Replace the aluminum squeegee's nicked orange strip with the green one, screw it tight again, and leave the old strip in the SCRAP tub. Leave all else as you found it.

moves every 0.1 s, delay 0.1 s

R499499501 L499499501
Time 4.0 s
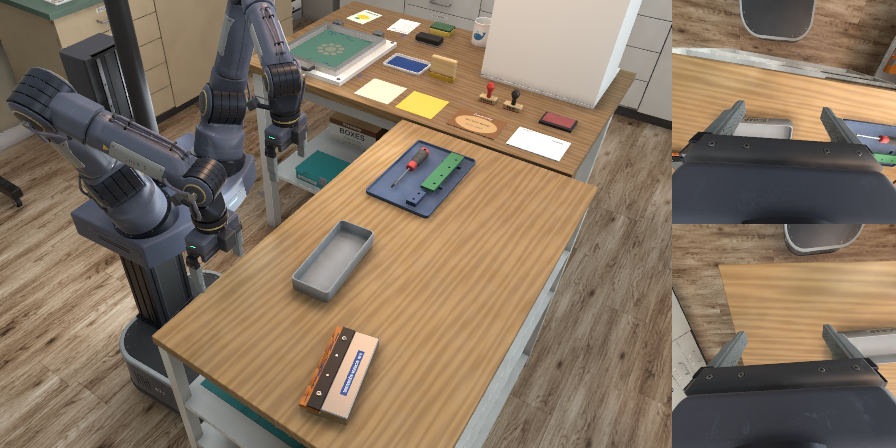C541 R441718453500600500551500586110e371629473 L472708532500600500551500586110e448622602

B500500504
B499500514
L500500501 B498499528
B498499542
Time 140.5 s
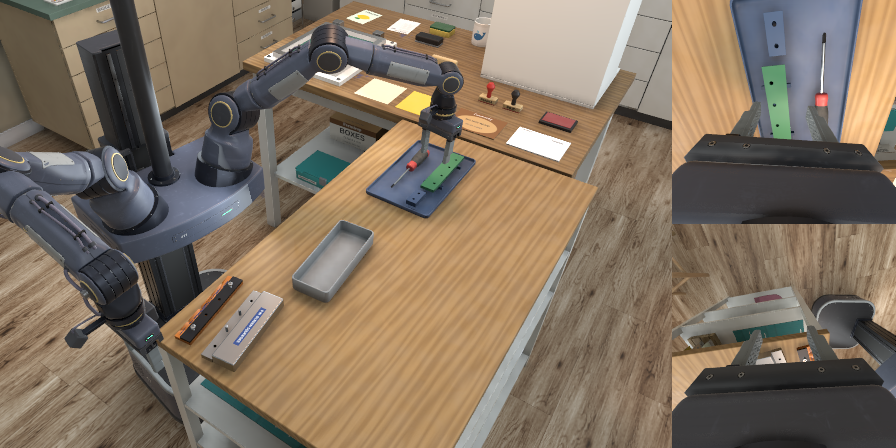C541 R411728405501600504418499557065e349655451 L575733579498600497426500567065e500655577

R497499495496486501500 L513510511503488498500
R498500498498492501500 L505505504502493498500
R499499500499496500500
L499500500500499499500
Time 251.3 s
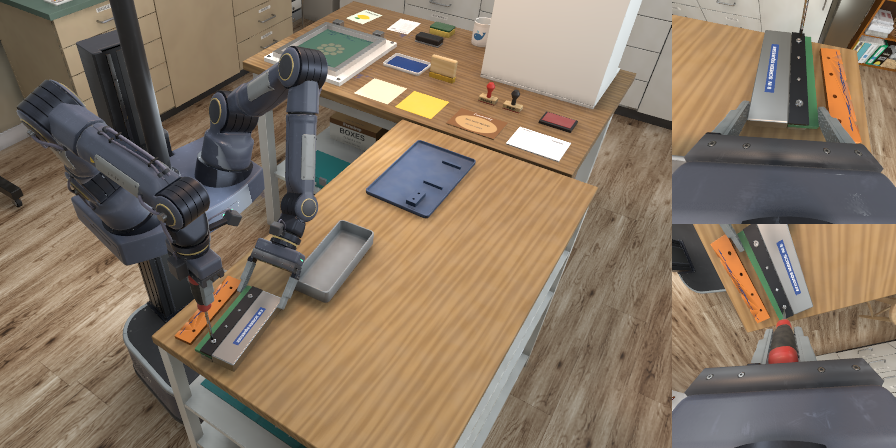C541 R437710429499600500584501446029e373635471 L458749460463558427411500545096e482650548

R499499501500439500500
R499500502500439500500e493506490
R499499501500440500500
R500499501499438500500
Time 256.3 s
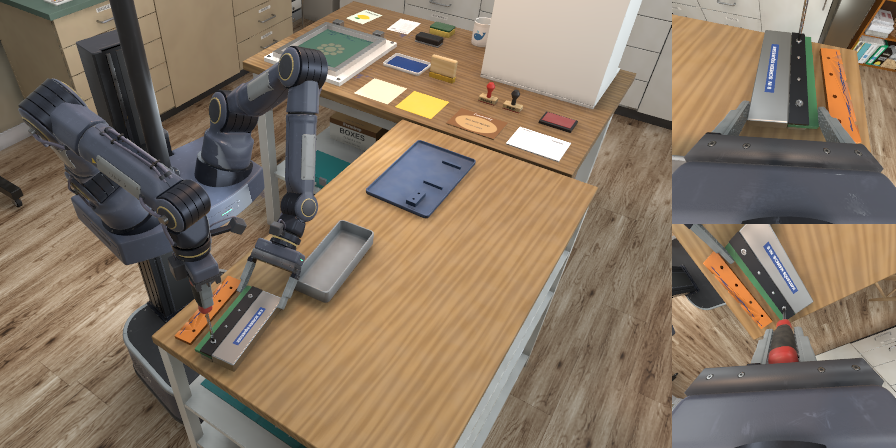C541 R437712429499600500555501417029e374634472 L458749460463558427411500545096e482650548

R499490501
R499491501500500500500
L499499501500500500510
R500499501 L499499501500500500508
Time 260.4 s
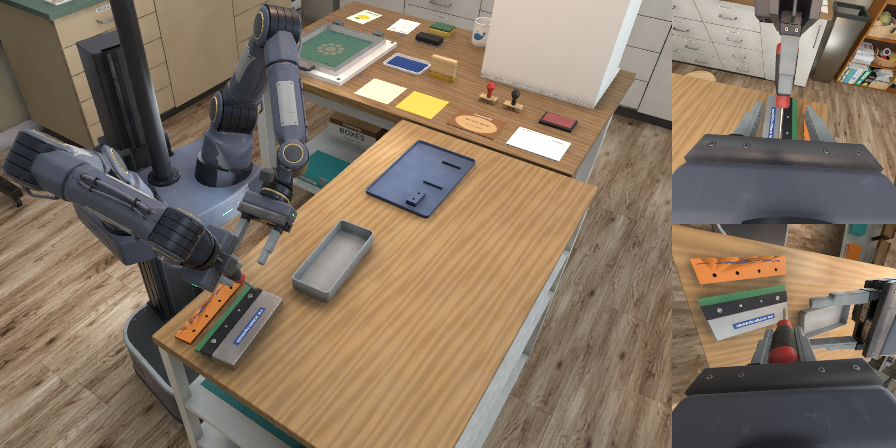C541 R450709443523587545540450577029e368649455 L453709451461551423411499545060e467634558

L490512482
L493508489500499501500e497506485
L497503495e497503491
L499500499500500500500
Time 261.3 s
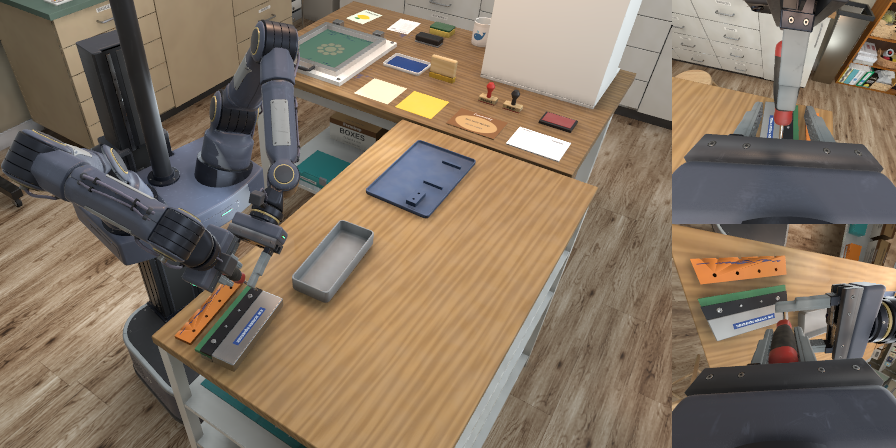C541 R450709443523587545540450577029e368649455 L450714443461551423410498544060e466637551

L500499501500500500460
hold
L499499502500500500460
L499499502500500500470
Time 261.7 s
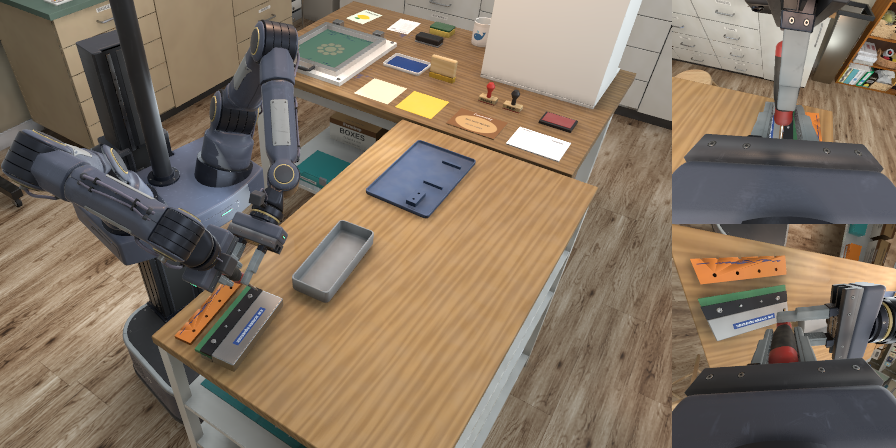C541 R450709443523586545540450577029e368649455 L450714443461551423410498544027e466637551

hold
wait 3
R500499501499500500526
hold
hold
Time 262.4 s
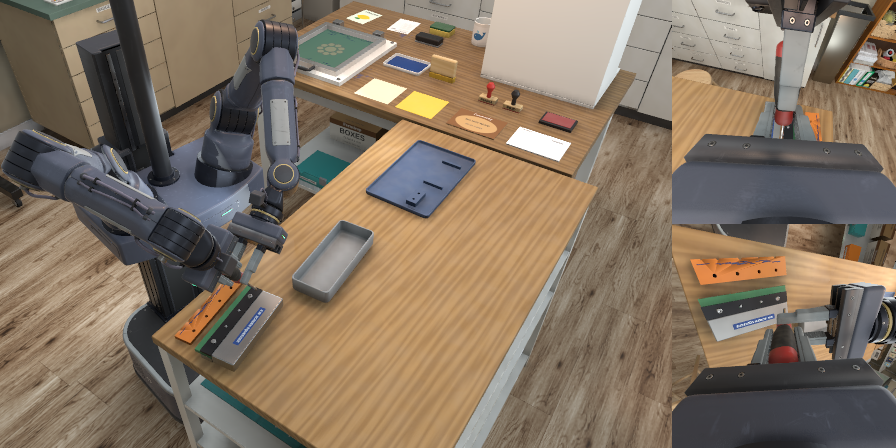C541 R450709443522587545540450577029e368649455 L450714443461551423410498544026e466637551

hold
hold
L501499501
hold
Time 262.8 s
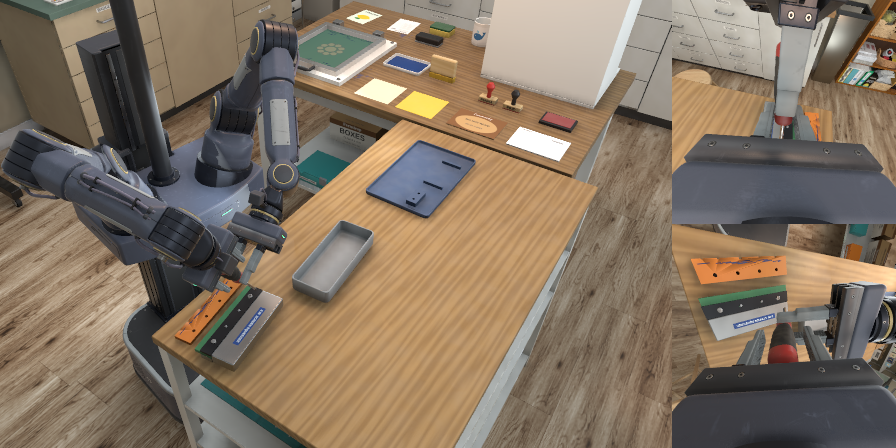C541 R450709443523587544540450577055e368649456 L450714443461551424410498544026e466637551

hold
R499495499
R496486495
R493475489
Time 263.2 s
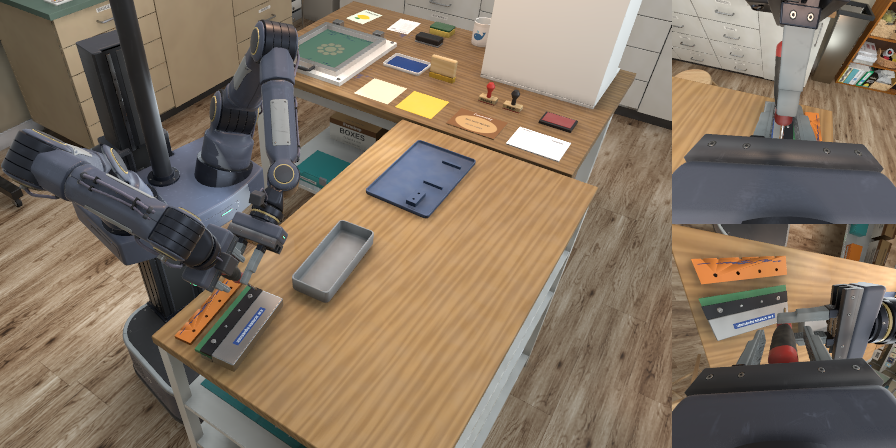C541 R450708442523587544540450577055e368648456 L450714443461551424410498544026e466637551

R491465484
R490465482498496498500 L501499504500503495500
R491473484495490497500 L503499508500508486500
R487482483491483495500 L510498518500514477500
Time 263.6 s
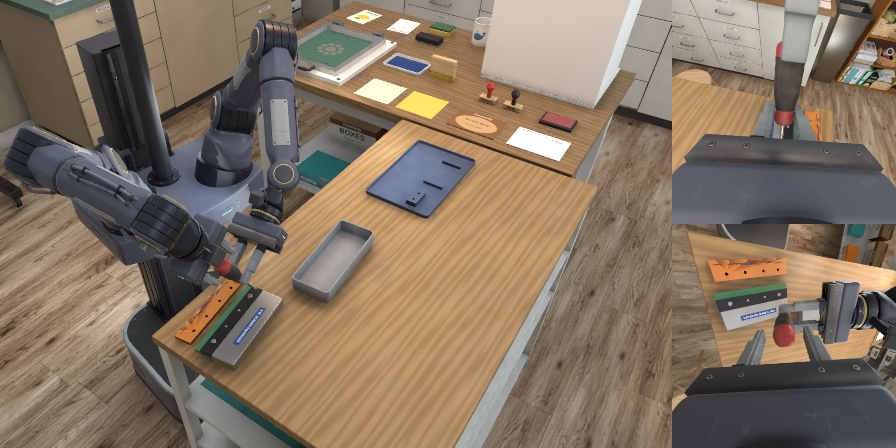C541 R446695435523587543536451579055e369648456 L450714444461553425412502547026e465636551

R481490479487477494500 L520498532500520470500
R474503484486474494500 L531499546501524467500
R472520499486474494500 L537500554502525468500
R474533514486473495500e467489508 L541502559503527469500
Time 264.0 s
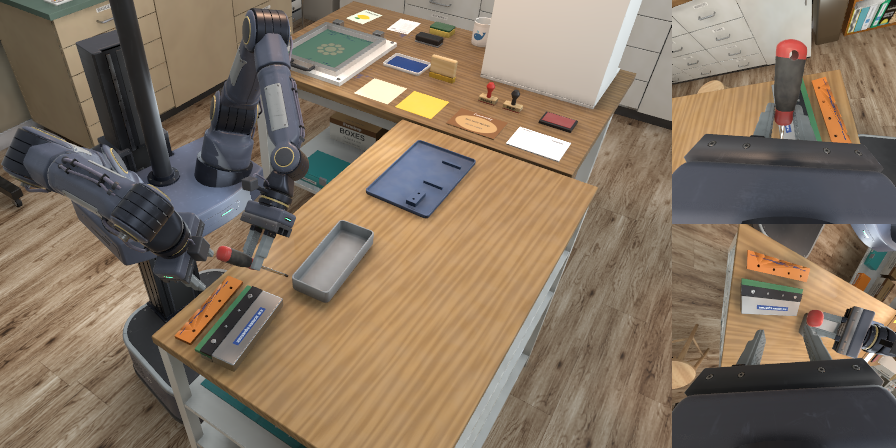C541 R438694428517592534504464593055e364646458 L460714458467569435437535569026e461630561

R480540525486472496500 L543503562504529470500
R487543531487472497500 L544504562505531471500
R491544533488472497500 L544505562505532473500
R494544532489472498500 L542505561506533475500
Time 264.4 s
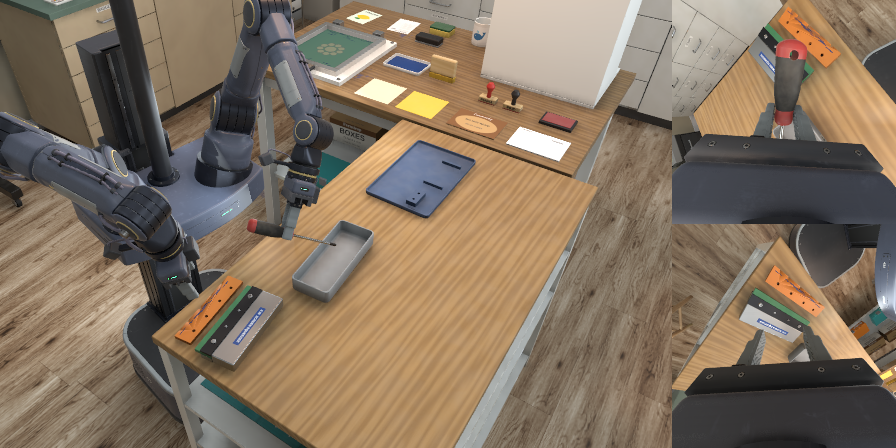C541 R430709437512597523469481593055e355642461 L475715479475582449482548586026e462627570

R496545531489471500500 L543505562507534476500
R497544528489471501500 L544506562509536478500
R499541524490472501500 L543507561510536481500
R500535519491472501500 L544507562510537482500
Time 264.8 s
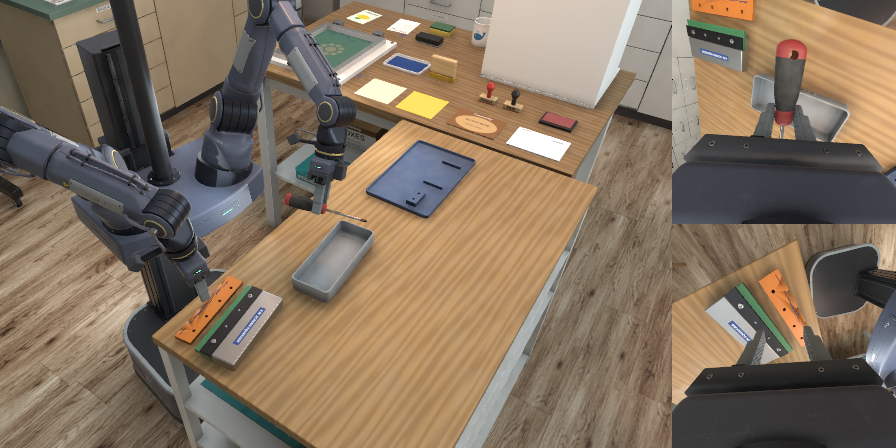C541 R429730450505599509430496571055e356642461 L496718507485594470546533582026e464626582

R501522511492475502500 L543506560511537484500
R500512505493481502500 L543507561512538486500
R500505502496490501500 L543508560513538488500
L542509560513538491500
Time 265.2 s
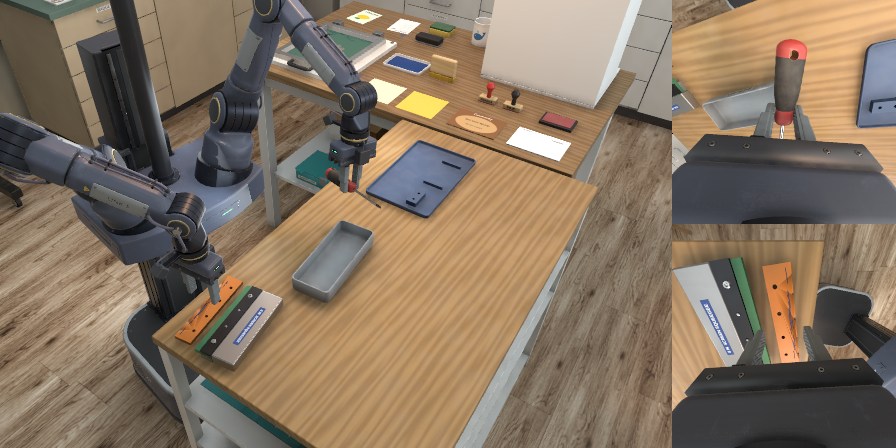C541 R429738454501600500412500548055e359643460 L512720528495599488583511555026e466626586

L542509559511538493500
R499499500 L542511559508539496500e512506505
R499499500500500500500 L541511557504539499500
L540513555502539500500
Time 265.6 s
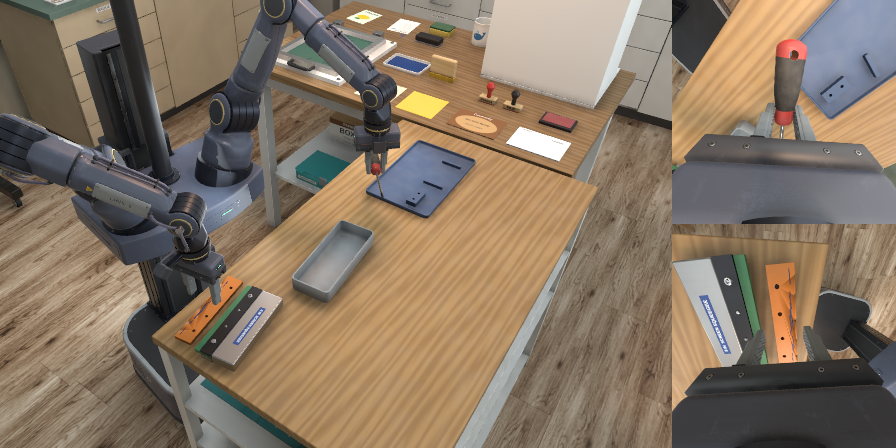C541 R429739454501600499411501545055e359643460 L532725555503600504600497497026e472629589

L539516554501538501500
L539520554501534501500
L539524553501526500500
L534527546501516500500
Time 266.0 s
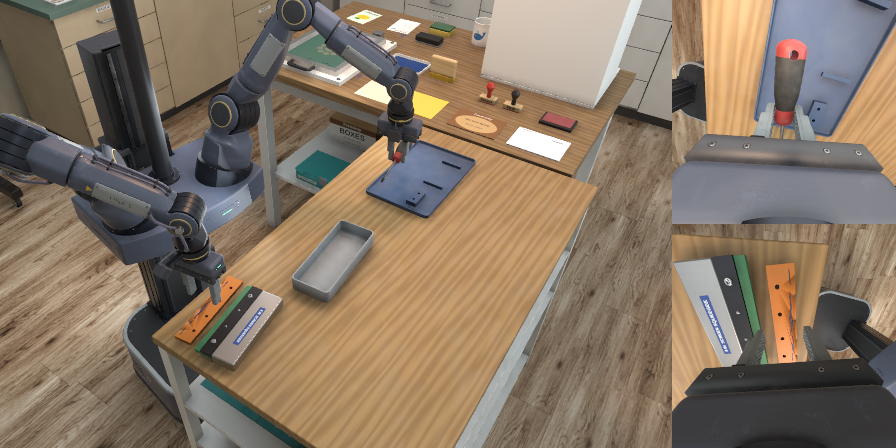C541 R429738454501600500411501545055e359643460 L548733577503600504586500449026e483636594

L525530535
L515526521500502499500
L506517510
L502507503
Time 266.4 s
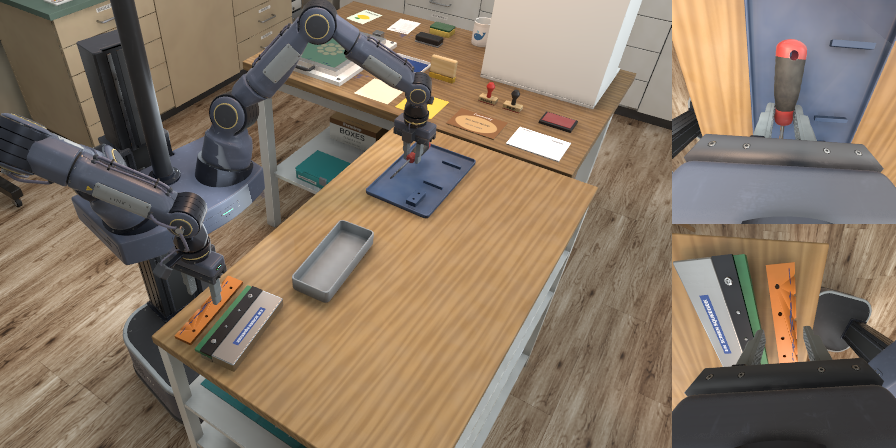C541 R429738454501600499411501545055e359643460 L558743590503600504581500441026e490642595

L499502500
hold
hold
hold
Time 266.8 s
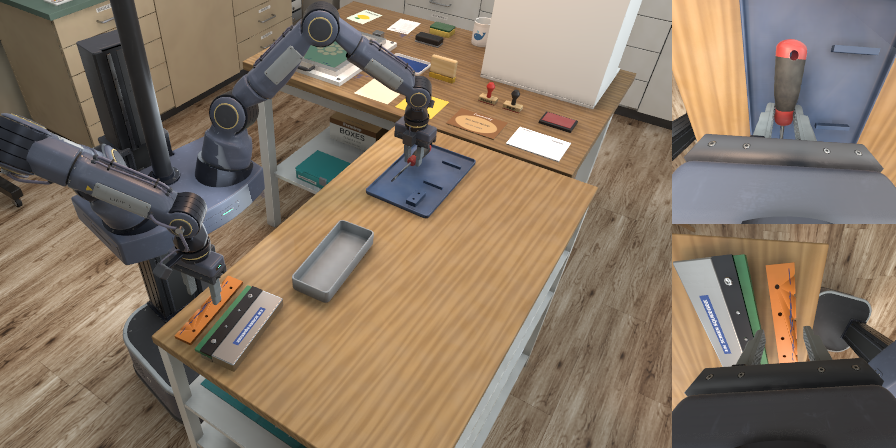C541 R429738454501600499411501545055e359643460 L558746591503600504581500441026e491643595

hold
hold
L498498499
hold
L499498500
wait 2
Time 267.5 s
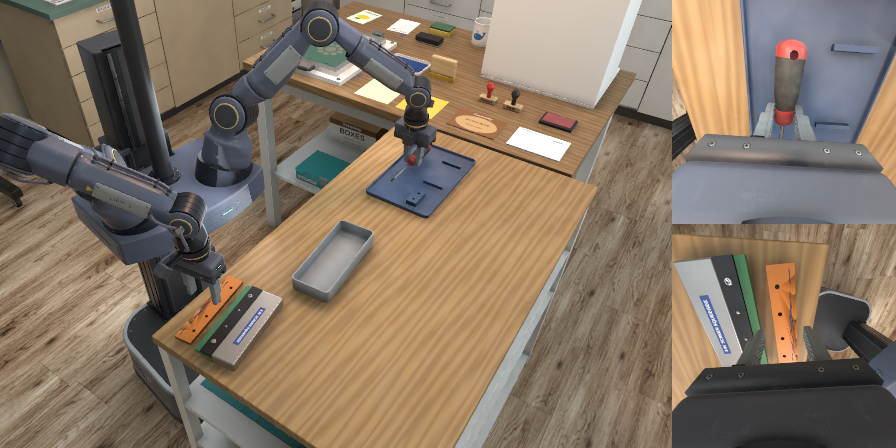C541 R429738454501600499411501545055e359643460 L558745590503600504581500441026e491643595

R498501500 L499500500
R498504500 L498502501
R498511500 L498507501500499500500
R498518501500500501500e506511489 L498510501
R498523501 L498511501500499500500
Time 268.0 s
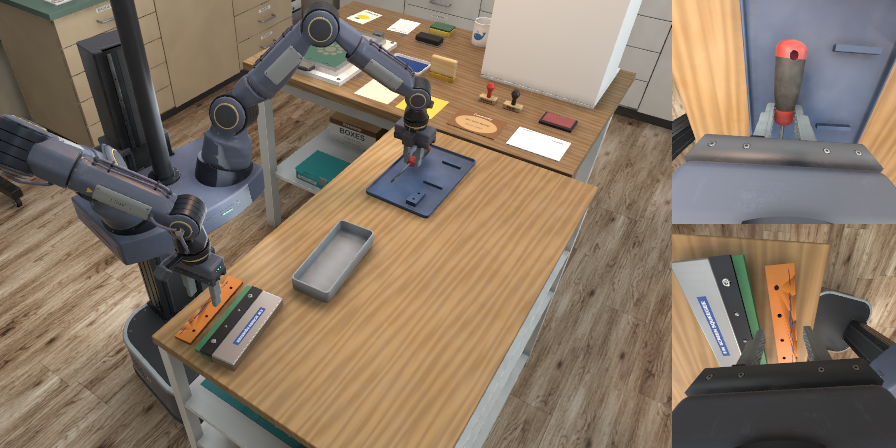C541 R429741454501600499411501545055e360644459 L558747591504600504581500441026e491644595

R499526501 L498509501500499500500
R499520501 L498506501
R499513500 L499502501500500500526
R499506500
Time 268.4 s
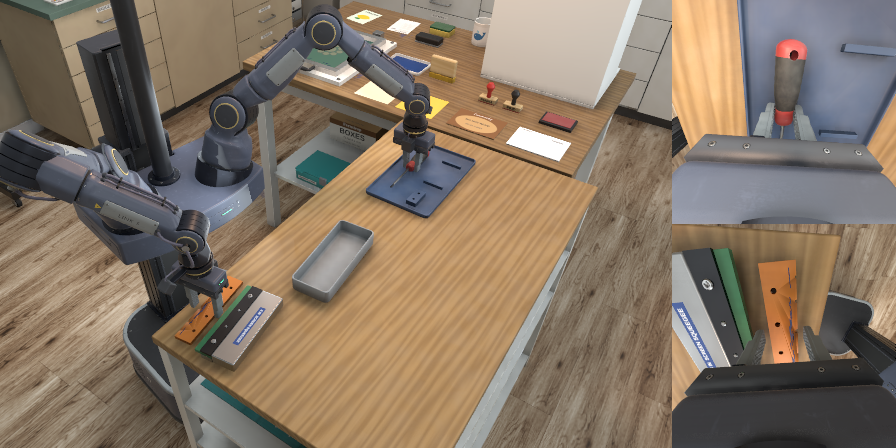C541 R429751454500600500411500545055e363650454 L558751591503600504582500442026e493645595

hold
hold
L499499500
hold
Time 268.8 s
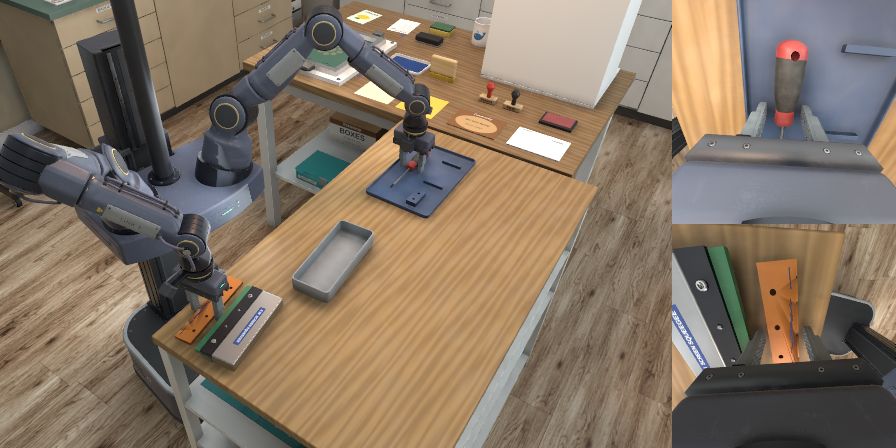C541 R429752454500600499411500545055e364650454 L558751591503600504582500442052e493645595

R499499500501500500460
R499499500501500500460
R499500500500500500460
hold
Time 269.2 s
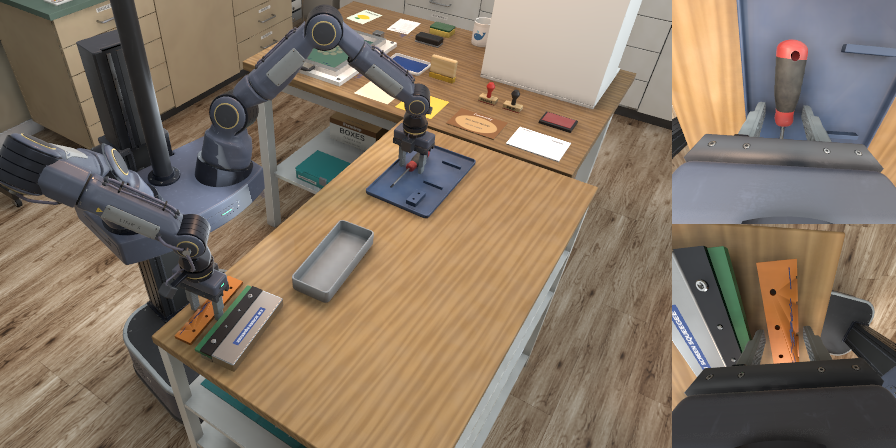C541 R429752454499600500411499545047e364650454 L558751591503600504582500442052e493645595

R499499501500500500460
R499499500500500500490
R499499500500500500490
R499500500500500499490
hold
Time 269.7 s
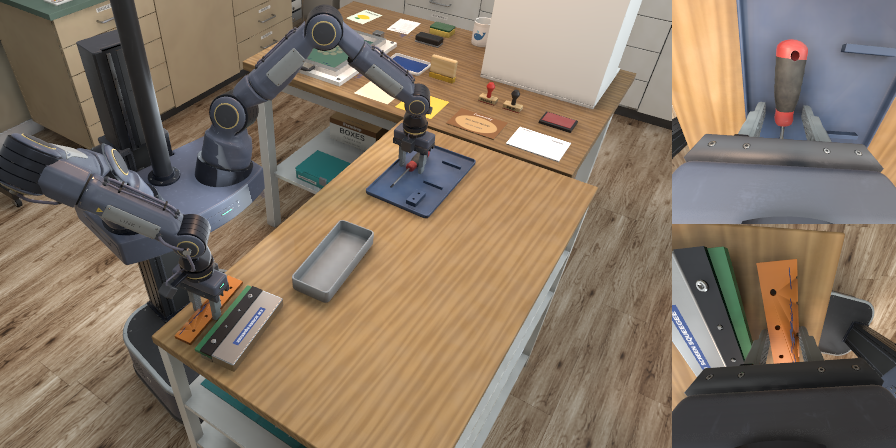C541 R429752454500600500411500545041e364650454 L558751591503600504582500442052e493645595

R499499500500500500500
hold
hold
R499500501
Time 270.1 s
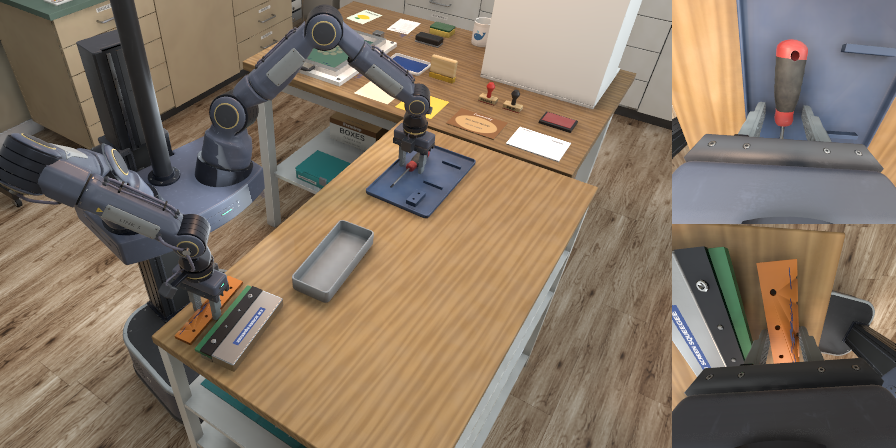C541 R429752454499600500411499545041e364650454 L558751591503600504582500442052e493645595

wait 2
R499497500 L498492500
R499493500 L498484499
R499484499500501500500 L497477499
R499474498500504500500 L494475500500500500528
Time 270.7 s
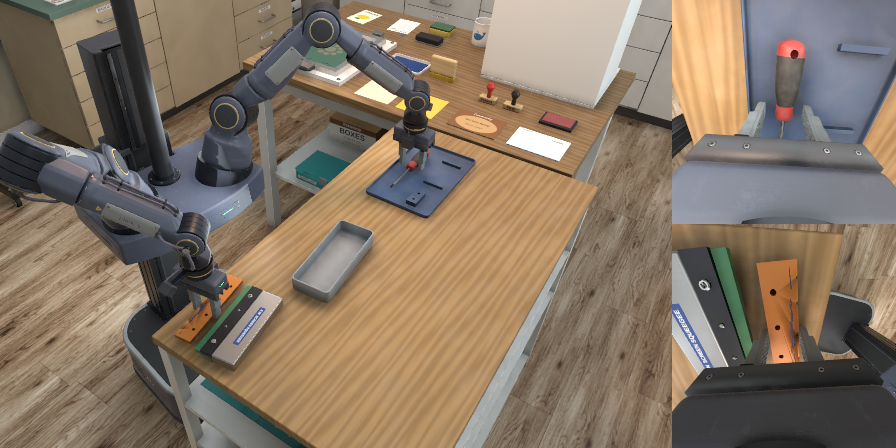C541 R429749454499600500411499545041e363649455 L557746590503600504582500442052e491643595

R501464496500513499500 L484467499499500501500
R502459493500524499500 L470461498
R503459489500532500500 L453459496499501501500
R505461485500537500500 L439461495499501501500
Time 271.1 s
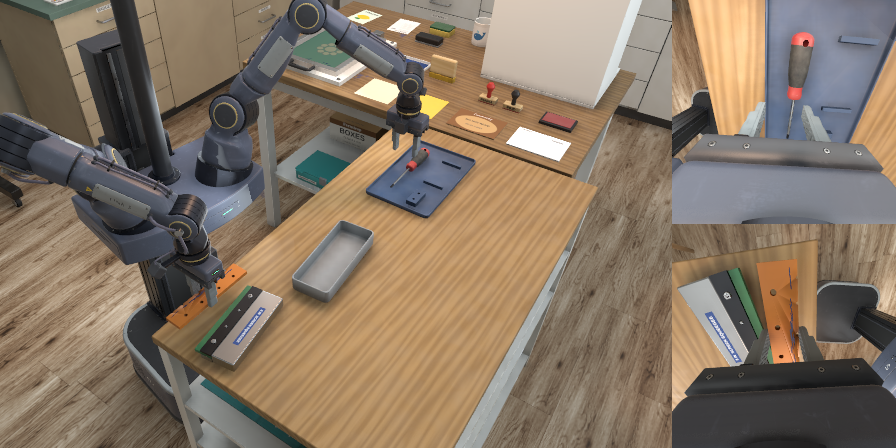C541 R430734451500600500428500569041e360641461 L546732590502600503581500442063e478633599

R506469484500538500500 L431467495499501501500
R505478486500536500500 L429472495499501501500
R503488490500527500500e502499501 L438480496498501502500
R502494495500519499500 L449485496
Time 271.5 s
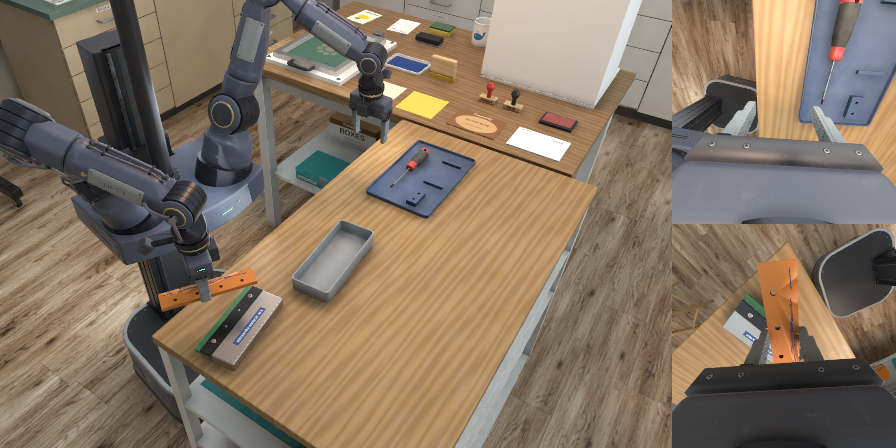C541 R432724445500600500469500595041e361639464 L519720588502600501581499441080e453624610

R500498498500509500500 L468492497
R499499500500503500500 L484496499
L494499500
hold
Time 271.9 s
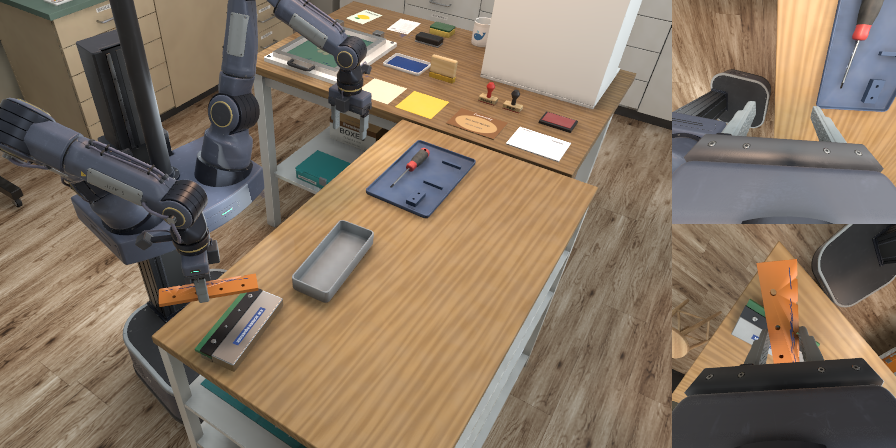C541 R432724445500600500478500598041e361639464 L511718587501600501581500441080e446623614

hold
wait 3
L500500501
hold
hold
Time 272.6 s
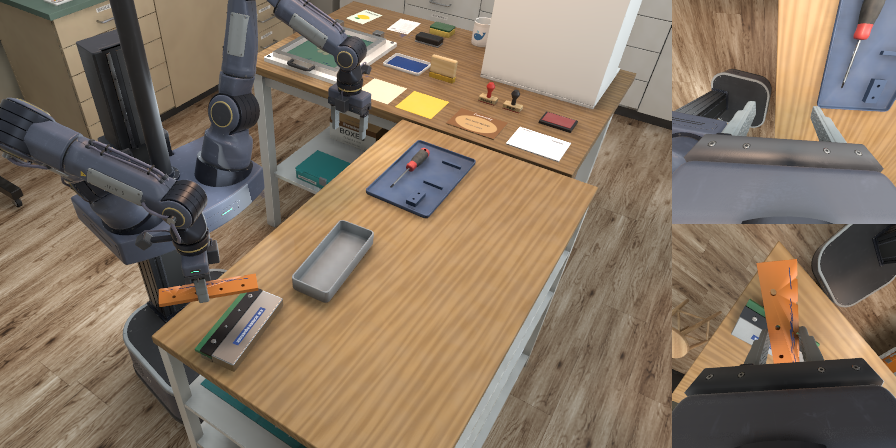C541 R432724445500600500478500597041e361639464 L511718587500600501581500441080e446623614

hold
B500500502
B500500510
B499500521
B498499533
B498499544
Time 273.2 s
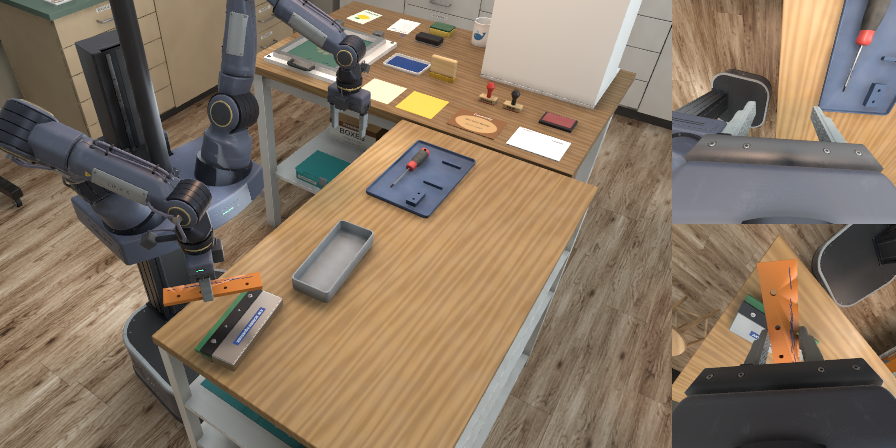C541 R437724447500600500474500596041e366639463 L510718592500600501583500444080e443623617

B498499553
B497499562
B497498570
B497498575
